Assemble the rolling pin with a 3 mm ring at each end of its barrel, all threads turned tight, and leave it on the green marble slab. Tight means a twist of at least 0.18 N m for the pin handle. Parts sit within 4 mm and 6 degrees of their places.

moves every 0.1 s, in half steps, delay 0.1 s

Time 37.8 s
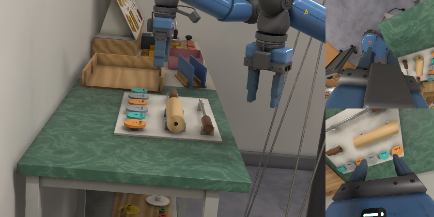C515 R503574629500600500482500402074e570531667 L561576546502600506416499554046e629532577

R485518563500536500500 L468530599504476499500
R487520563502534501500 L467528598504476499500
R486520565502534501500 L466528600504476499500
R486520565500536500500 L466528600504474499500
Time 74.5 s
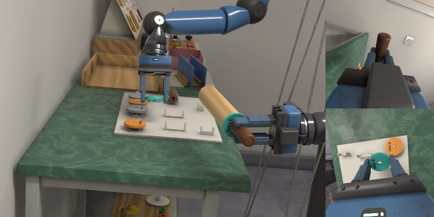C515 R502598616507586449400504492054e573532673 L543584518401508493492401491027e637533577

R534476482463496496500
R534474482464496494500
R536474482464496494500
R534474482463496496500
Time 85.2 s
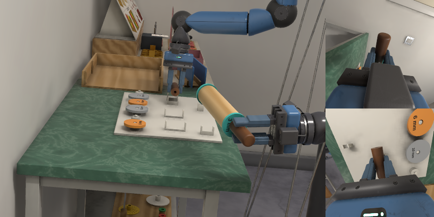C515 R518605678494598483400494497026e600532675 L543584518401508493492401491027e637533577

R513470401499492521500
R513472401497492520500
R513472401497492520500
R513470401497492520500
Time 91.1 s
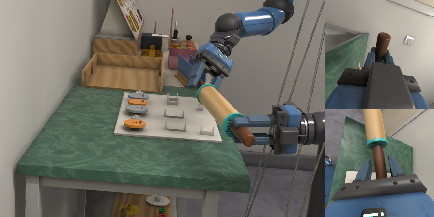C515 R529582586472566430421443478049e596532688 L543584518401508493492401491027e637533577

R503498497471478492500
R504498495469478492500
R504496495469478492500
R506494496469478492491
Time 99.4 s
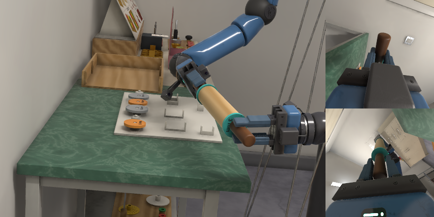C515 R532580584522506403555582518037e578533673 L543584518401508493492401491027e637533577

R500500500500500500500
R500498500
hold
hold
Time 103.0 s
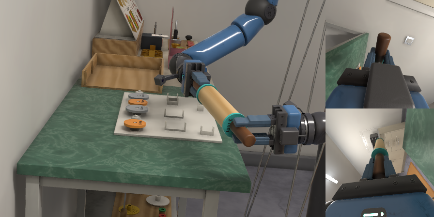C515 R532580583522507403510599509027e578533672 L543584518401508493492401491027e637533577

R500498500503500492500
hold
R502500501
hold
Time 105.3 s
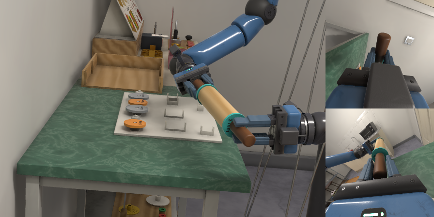C515 R532580584522507403408533481037e578533673 L543584518401508493492401491027e637533577

R502500501477494600500
R502500501477494600500
R500498500476492602500
R500498500476492602500
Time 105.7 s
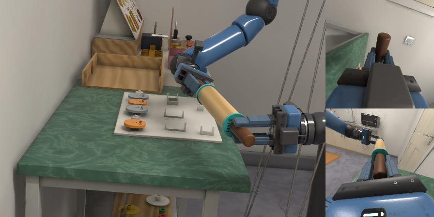C515 R532580583522507403413456478037e579533673 L543584518401508493492401491027e637533577

R499500502477492600500
R501500503477494600500
R502498501474494601500
R502498501477492600500
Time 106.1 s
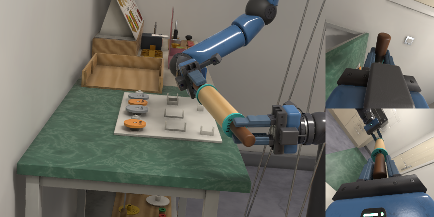C515 R532580584522507403471405487037e579533673 L543584518401508493492401491027e637533577

R500500500477492600500
R500500500476492602500
R502498501476494602500
R502498501477494600500
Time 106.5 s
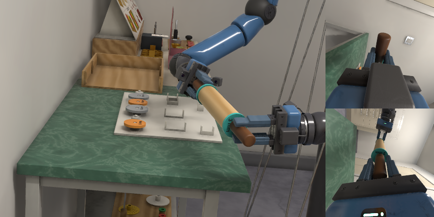C515 R532580583522507403554416506037e579533673 L543584518401508493492401491027e637533577

R502500501477492600500
R499500502477492600500
R499498502474494601500
R500498500474494601500
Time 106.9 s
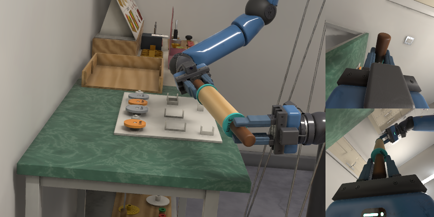C515 R532580584522506403596480520037e578533673 L543584518401508493492401491027e637533577

R502500501477492600500
R502500501477494600500
R500498500476494602500
R502498501476494602500
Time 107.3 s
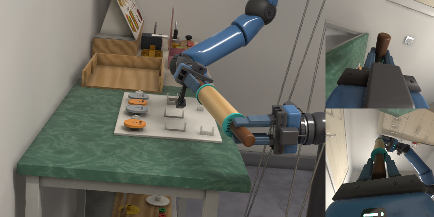C515 R532580583522506403580555522037e578533673 L543584518401508493492401491027e637533577

R500498500482494578500
R499500502492498535500
R499500502497500508500
hold
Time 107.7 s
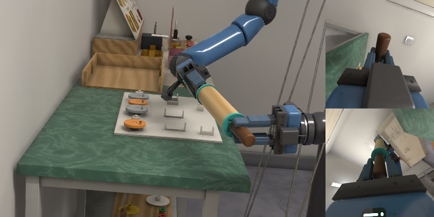C515 R532580584522507403555581518037e578533673 L543584518401508493492401491027e637533577

R502498501500500500463
hold
hold
hold
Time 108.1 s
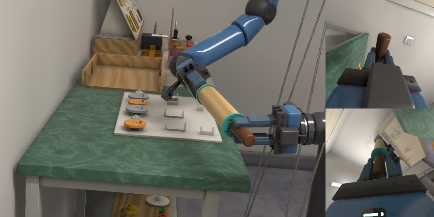C515 R532580584522507403555581518027e579533673 L543584518401508493492401491027e637533577

hold
hold
R500500500506502477500
R500500500516504436500
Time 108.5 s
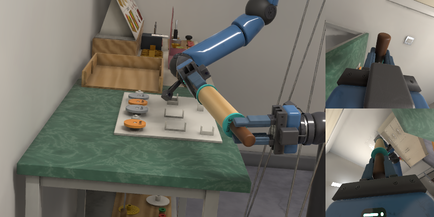C515 R532580584522507403557580518027e579533673 L543584518401508493492401491027e637533577

R500500500523506408500
R502498501523506402500
R502498501523506400500
R502500501526506399500
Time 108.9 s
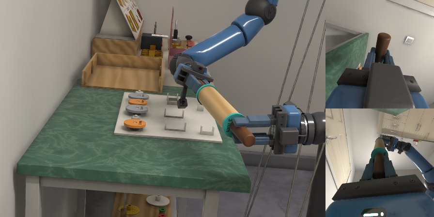C515 R532580584522506403595523523027e578533673 L543584518401509493492401491027e637533577

R500500500525506401500
R502500501523506400500
R502500501524506398500
R502500501526506399500
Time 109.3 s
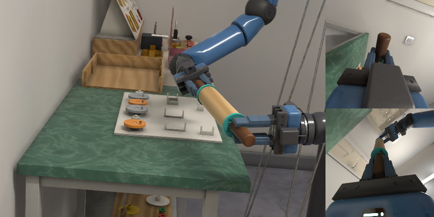C515 R532580584522506403578438514027e578533673 L543584518401509493492401491027e637533577

R502498501525506401500
R502500501523506400500
R502500501524506398500
R500500500524506398500
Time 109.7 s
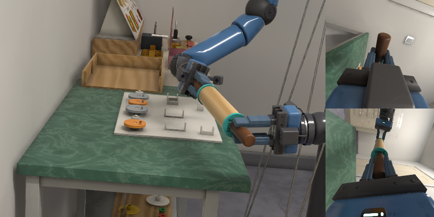C515 R532580584522506403522402499027e578533673 L543584518401508494492401491027e637533577

R500500500523506400500
R502498501523506400500
R502498501526506399500
R502498501524506398500
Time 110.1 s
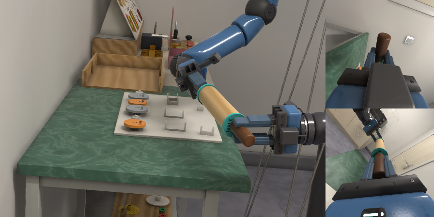C515 R532580583522507403440422481027e579533673 L543584518401508493492401491027e637533577

R502500501523506400500
R500500500523506400500
R500500500524506398500
R502498501524506398500
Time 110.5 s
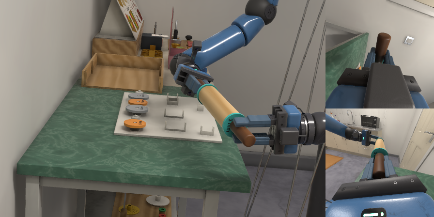C515 R532580583522506403403490478027e578533672 L543584518401508493492401491027e637533577

R502498501523506400500
R502498501523506400500
R502498501523506400500
R500500500524506398500
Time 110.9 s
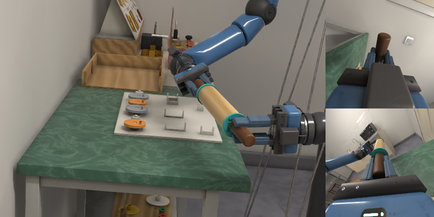C515 R532580583522506403424564487027e579533673 L543584518401508493492401491027e637533577

R500500500524506398500
R500498500523506400500
R502498501525506401500
R502498501524506398500
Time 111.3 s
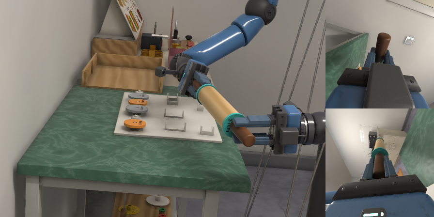C515 R532580583522506403481598502027e578533672 L543584518401508493492401491027e637533577

R502500501518504422500
R500500500508502465500
R500498500503500491500
hold
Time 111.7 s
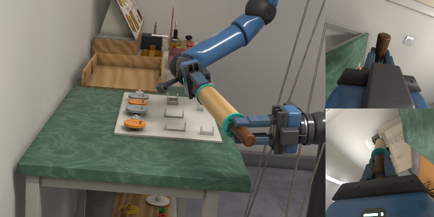C515 R532580583522506403526596512027e578533672 L543584518401508493492401491027e637533577

R502500501
R502500501499500502510
hold
hold
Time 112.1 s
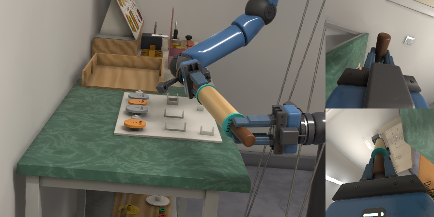C515 R532580583522506403526596512027e578533673 L543584518401508493492401491027e637533577

hold
hold
hold
R501500503495498521500
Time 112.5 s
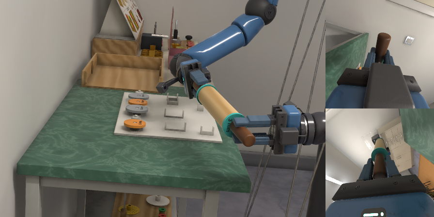C515 R532580583522506403526596512037e578533672 L543584518401508493492401491027e637533577

R501500503485496563500
R500498500479494592500
R500498500477494600500
R502500501476492602500
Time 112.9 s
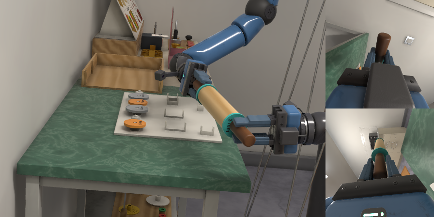C515 R532580583522507403475597501037e578533673 L543584518401508493492401491027e637533577

R502500501476492602500
R500498500475494599500
R500498500475494599500
R501500503477492600500
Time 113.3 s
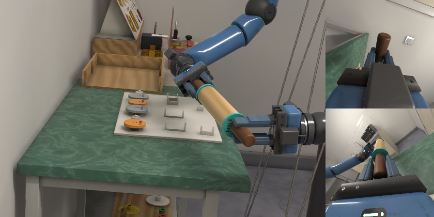C515 R532580583522506403411542483037e578533673 L543584518401508493492401491027e637533577

R501500503476492602500
R500498500476494602500
R500498500476494602500
R502500501477492600500
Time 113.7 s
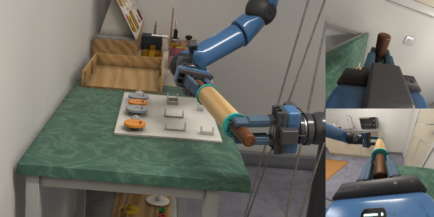C515 R532580583522507403406474477037e578533673 L543584518401508493492401491027e637533577

R502500501477492600500
R500498500474494601500
R500498500475494599500
R499500502477492600500
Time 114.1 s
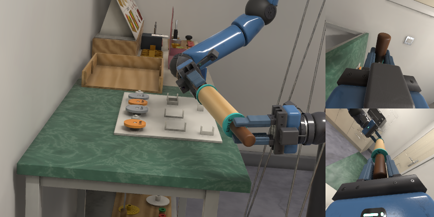C515 R532580583522506403453413484037e578533673 L543584518401508493492401491027e637533577

R501500503476492602500
R502498501476494602500
R502498501476494602500
R500498500477494600500
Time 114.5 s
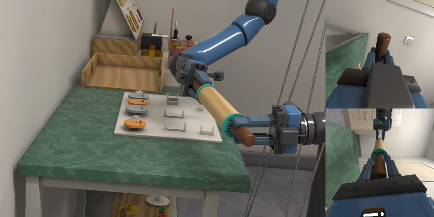C515 R532580583522506403528404500037e578533673 L543584518401508493492401491027e637533577

R500500500477494600500
R502500501476492602500
R502500501476492602500
R499498502477494600500
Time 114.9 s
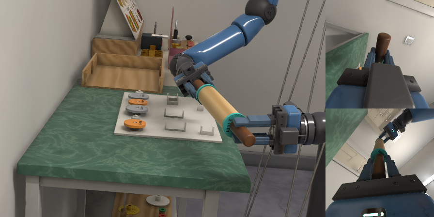C515 R532580583522506403586452517037e578533672 L543584518401508493492401491027e637533577

R499498502477494600500
R502500501476492602500
R502500501476492602500
R500498500477494600500
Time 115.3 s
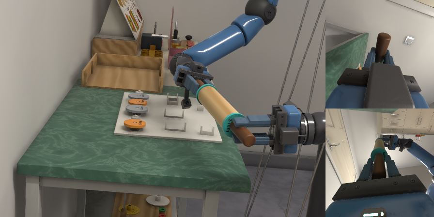C515 R532580583522507403589538523037e578533672 L543584518401508493492401491027e637533577

R500498500475494599500
R502500501480494578500
R502500501492498537500
hold
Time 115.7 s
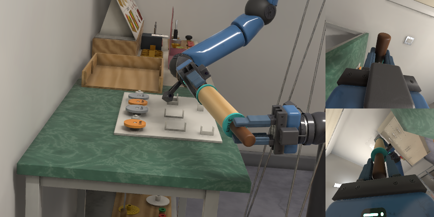C515 R532580583522506403556581518037e578533672 L543584518401508493492401491027e637533577

hold
R499498502500500500463
hold
hold
hold
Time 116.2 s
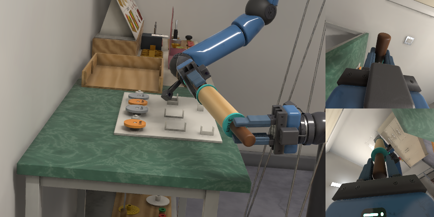C515 R532580583522507403555582518027e578533673 L543584518401508493492401491027e637533577

hold
hold
R502500501506502477500
R502500501516504436500
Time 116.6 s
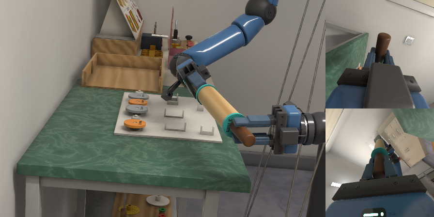C515 R532580583522507403561577519027e578533673 L543584518401508493492401491027e637533577

R500500500521506408500
R500500500523506400500
R500498500523506400500
R502498501523506400500
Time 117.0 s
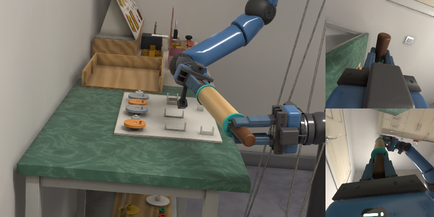C515 R532580583522506403596513523027e578533672 L543584518401509493492401491027e637533577

R502498501524506398500
R502500501524506398500
R502500501523506400500
R502498501525506401500
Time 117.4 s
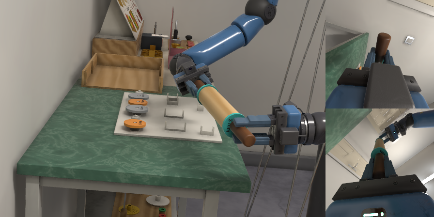C515 R532580583522506403583446515027e578533672 L543584518401509494492401491027e637533577

R500498500526506399500
R502500501524506398500
R502500501523506400500
R502500501523506400500
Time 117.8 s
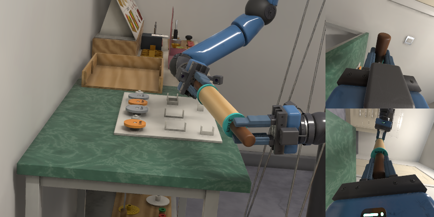C515 R532580583522506403513401496027e578533673 L543584518401508494492401491027e637533577

R502500501524506398500
R502498501524506398500
R502498501525506401500
R502500501523506400500
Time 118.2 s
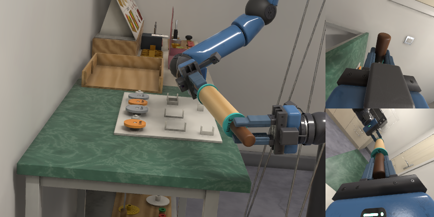C515 R532580583522506403440422481027e579533673 L543584518401508494492401490027e636533577

R502500501524506398500
R500498500524506398500
R500500500523506400500
R500500500523506400500
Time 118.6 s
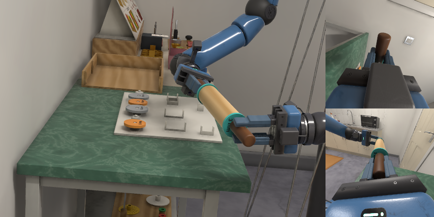C515 R532580583522506403404481478027e578533673 L543584518401508493492401491027e637533577

R502498501526506399500
R502498501526506399500
R502500501523506400500
R502500501523506400500
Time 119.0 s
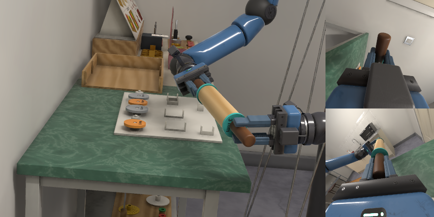C515 R532580583522506403424564487027e578533672 L543584518401508493492401491027e637533577

R500498500524506398500
R500498500524506398500
R500500500523506400500
R502500501523506400500
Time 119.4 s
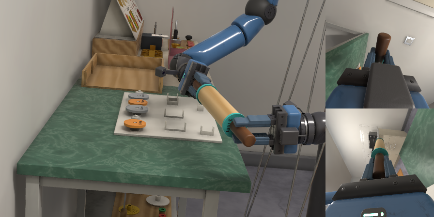C515 R532580583522506403481598502027e578533672 L543584518401508493492401491027e637533577

R502498501520504422500
R502498501510502463500
hold
hold
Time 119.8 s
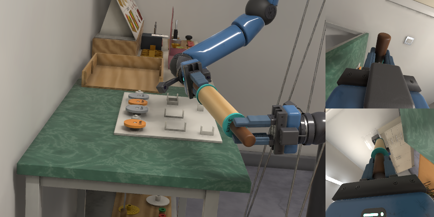C515 R532580583522507403526596512027e579533673 L543584518401508493492401491027e637533577

R500500500500500500510
hold
hold
hold
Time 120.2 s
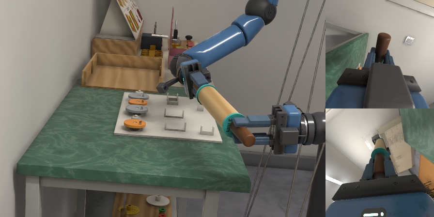C515 R532580583522506403526596512033e578533672 L543584518401508493492401491027e637533577

R502498501499498508500
R502498501490496543500
R500500500481494580500
R500500500477494598500
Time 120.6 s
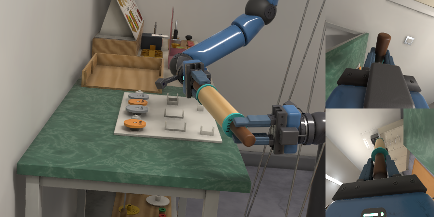C515 R532580583522507403494600506037e578533672 L543584518401508493492401491027e637533577

R499498502477494600500
R501498503475492599500
R502500501474492601500
R500500500476494602500
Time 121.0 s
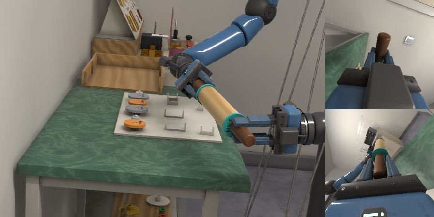C515 R532580583522506403427567488037e578533672 L543584518401508493492401491027e637533577

R500498500477494600500
R502498501477492600500
R502500501476492602500
R499500502474494601500
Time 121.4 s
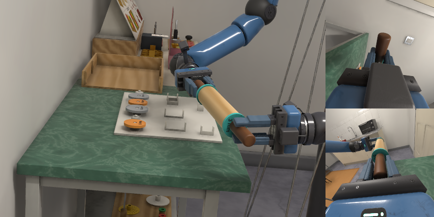C515 R532580583522507403403504478037e578533672 L543584518401508493492401491027e637533577

R499498502475494599500
R500498500477494600500
R502500501476492602500
R502500501476492602500
